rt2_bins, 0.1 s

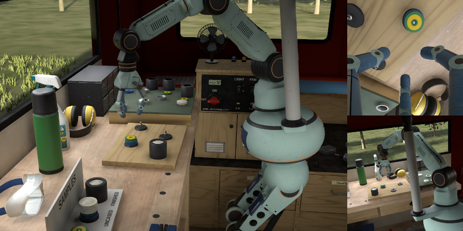R 491 300 131, 0 0 -100, 99 14 0, 54, tips 0 -35 147, 31 18 146, -30 18 147. Base. Camera 184 1693 609, 10 -94 -33, -99 -11 0

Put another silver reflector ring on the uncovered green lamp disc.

0 134 111 131 128 128 128 158 128 128 128 128 128 128 128 128 128 128 128 128
